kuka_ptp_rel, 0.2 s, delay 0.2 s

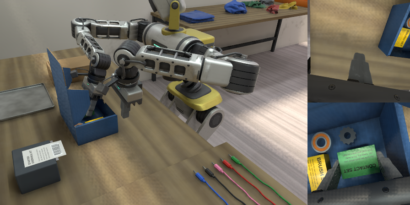R joints 96 23 -102 114 67 -80 94, 435 -40 37, 41 0 -91, 0 -100 0, 68. L joints 122 63 -108 111 114 -88 47, 393 246 161, 0 -18 -98, 0 -98 18, 0. Torso joints 285. Base. Camera 680 871 607, -46 -73 -51, -85 53 1

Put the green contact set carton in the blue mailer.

R: PTP_REL {A1 -0.23, A2 -0.04, A3 -0.19, A4 -0.08, A5 -0.32, A6 0.13, A7 0.09}
R: GRIP(83.3)
